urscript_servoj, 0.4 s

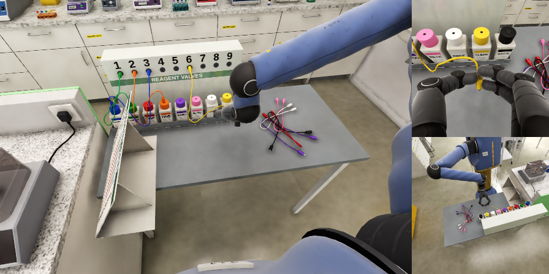R joints 106 46 -126 136 -71 -52 -80, 692 -278 931, 68 -13 -72, -21 -98 -3, 2, tips 0 -16 158, 15 4 159, -15 13 161. Torso joints 697. Base. Camera 130 -26 1508, 62 -16 -77, -25 -97 0
servoj([1.8576, 0.7979, -2.1922, 2.3662, -1.2385, -0.9119, -1.3918])
rq_move(252)
set_thumb([0.000, -0.016, 0.158])
set_index([0.015, 0.004, 0.159])
set_middle([-0.015, 0.013, 0.161])
set_torso([0.697])
set_base([0.000, 0.000, 0.0000])

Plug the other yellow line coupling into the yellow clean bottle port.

servoj([1.8763, 0.8212, -2.3064, 2.3575, -1.0118, -1.3354, -1.5609])
rq_move(255)
set_thumb([0.000, -0.004, 0.151])
set_index([0.015, -0.004, 0.155])
set_middle([-0.015, 0.002, 0.155])
set_base([0.000, 0.000, -0.0002])
